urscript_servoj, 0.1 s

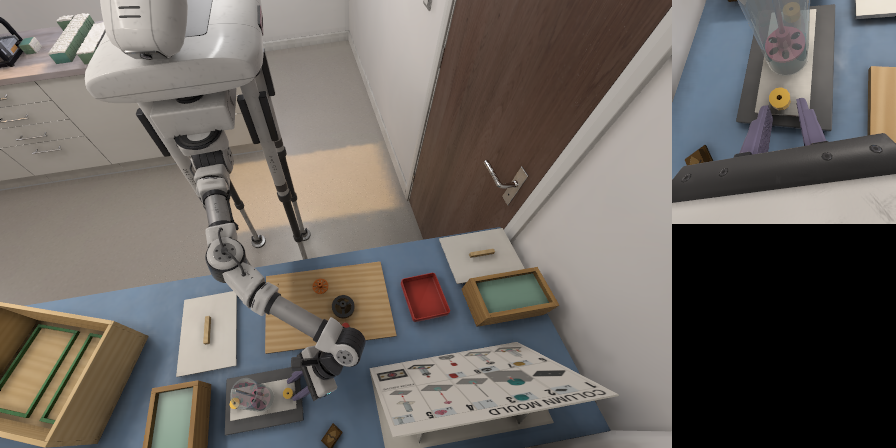R joints -4 89 -101 51 -121 108 125, 881 172 40, 21 -68 -70, -96 -29 -1, 32. Torso joints 668. Base. Camera 985 313 932, -55 3 -83, 15 99 -5
servoj([-0.0620, 1.5476, -1.7704, 0.8874, -2.1037, 1.8822, 2.1777])
rq_move(182)
set_torso([0.668])
set_base([0.000, 0.000, 0.0000])

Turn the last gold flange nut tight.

servoj([0.0000, 1.5536, -1.7744, 0.9470, -2.1060, 1.8756, 2.1798])
set_base([0.000, 0.000, 0.0002])
